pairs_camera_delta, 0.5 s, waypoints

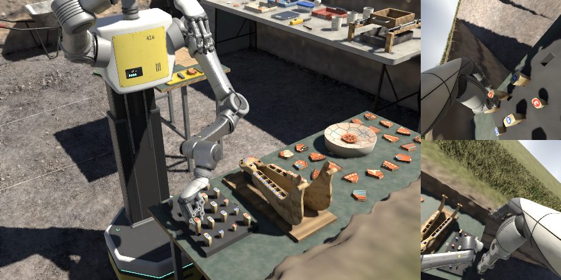R -37 -305 1376, 4 85 52, 48 44 -76, 104, tips 9 -10 133, 25 112 135, 7 113 135, -11 113 131. L -46 272 1478, 28 95 16, 83 -32 46, 4, tips 16 -36 134, 17 -64 135, 7 -48 74, -11 -44 66. Base. Camera 1055, -5 -85 -52

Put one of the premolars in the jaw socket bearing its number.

R: position x=+0 y=+0 z=+0 rotation rx=+0.0 ry=+0.0 rz=+0.0 | L: position x=+59 y=-81 z=-2 rotation rx=-0.1 ry=-1.5 rz=-0.3 grip=-4 thumb thumb_x=+1 thumb_y=-15 thumb_z=-5 index index_x=+2 index_y=+14 index_z=-5 middle middle_x=+0 middle_y=+0 middle_z=-6 ring ring_x=+0 ring_y=-1 ring_z=-5 | base forward=+0 left=+0 turn_left=+0.0
